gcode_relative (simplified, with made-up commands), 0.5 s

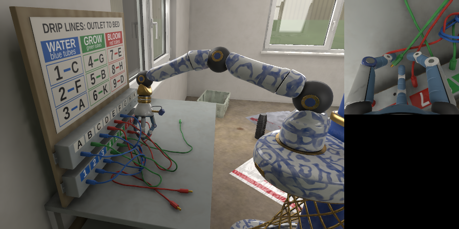R 598 -295 44, 8 26 -96, 92 36 18, 28, tips 0 -22 147, 19 11 147, -19 11 147. Base. Camera 632 582 529, -17 -90 -40, -98 18 0

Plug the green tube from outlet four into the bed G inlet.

G91 G1 X-0.3 Y0.0 Z0.3 A0.0 B0.0 C0.0 S12.1
M100 (thumb) 0.0 8.6 -0.1
M100 (index) -8.9 -5.0 0.3
M100 (middle) 7.1 -4.5 0.0
